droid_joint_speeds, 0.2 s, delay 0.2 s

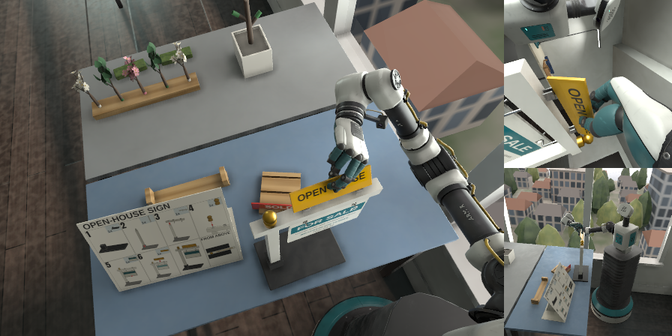R joints 53 50 96 148 -98 -74, 412 -219 1212, 17 82 -55, -63 52 58, 0, tips 15 38 124, 23 53 126, 6 54 125, -10 43 56, -22 41 51. Torso joints 301. Base. Camera 363 106 1891, 30 -37 -88, -87 -48 -9

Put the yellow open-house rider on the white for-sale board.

[0.05, 0.00, 0.06, -0.08, -0.05, -0.03, 1.00, -0.008, 0.000, 0.000, 0.000, 0.000, 0.000, 0.000, 0.000, 0.000, 0.000, 0.000, 0.000, 0.000, 0.000, 0.000, 0.000, 0.000, 0.000, 0.00]
